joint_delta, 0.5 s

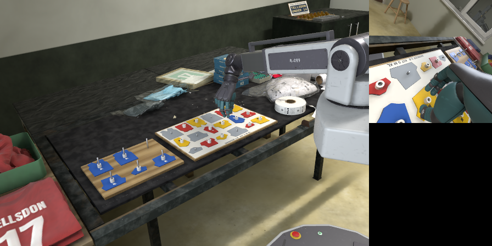R joints 35 76 127 32 -96 -122, 527 -228 66, 0 0 -100, 10 99 0, 27, tips 15 26 122, 23 68 122, 6 69 123, -9 30 76, -18 32 68. Torso joints 649. Base. Camera 85 985 662, 43 -79 -44, -89 -45 -8

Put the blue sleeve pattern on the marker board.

R351510482540570620499t500501500i500500500m500500500r500501502l501500503 B500500500
